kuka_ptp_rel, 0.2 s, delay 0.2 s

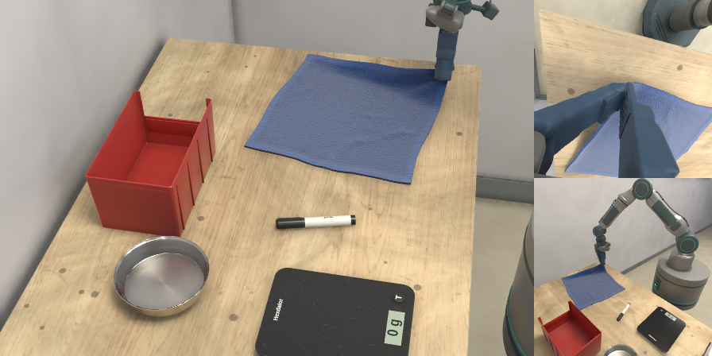R joints 14 44 99 6 43 -59, 559 -114 959, -9 10 -99, -64 75 13, 0. Torso joints 293. Camera -342 812 1867, 63 -36 -68, -53 -85 -5

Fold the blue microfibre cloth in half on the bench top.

PTP_REL {A1 -1.24, A2 -3.14, A3 3.54, A4 -0.18, A5 -1.37, A6 1.82}
GRIP(0.5)
